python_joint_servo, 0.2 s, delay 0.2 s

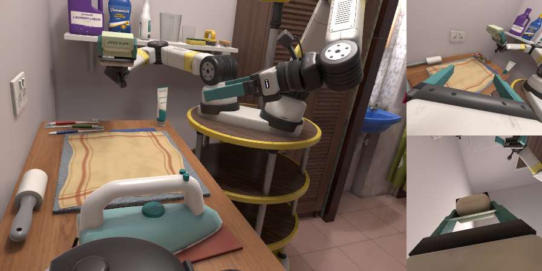R joints 114 77 84 126 54 49 -141, 474 -353 1183, 66 56 50, -65 76 0, 92. L joints 13 31 0 96 57 84 54, 590 49 1116, -6 -94 -35, -100 4 6, 110. Camera 1251 290 1250, -87 -36 -34, -41 91 10
right.servo_j([1.997, 1.351, 1.469, 2.192, 0.947, 0.854, -2.460])
right.gripper.move(0.092)
left.servo_j([0.224, 0.545, -0.002, 1.679, 0.994, 1.471, 0.939])
left.gripper.move(0.110)

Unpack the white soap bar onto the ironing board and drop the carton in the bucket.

right.servo_j([2.022, 1.252, 1.453, 2.210, 0.982, 0.850, -2.296])
right.gripper.move(0.090)
left.servo_j([0.208, 0.538, 0.022, 1.670, 0.962, 1.450, 0.816])
left.gripper.move(0.106)
